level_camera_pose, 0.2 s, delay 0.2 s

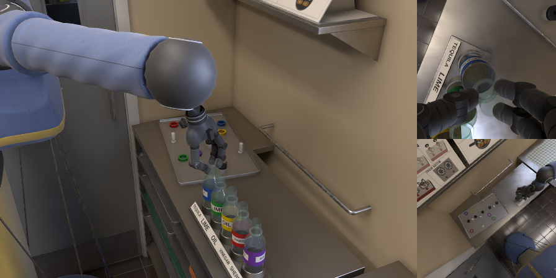R 4 723 1084, 22 97 12, 68 -24 69, 15, tips 0 -19 176, 15 18 177, -15 19 177. Base. Camera 919, 0 50 86, 100 0 0
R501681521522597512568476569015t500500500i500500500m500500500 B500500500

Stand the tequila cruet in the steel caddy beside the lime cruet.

R501682521522597512568476569000t500524489i500484494m500483493
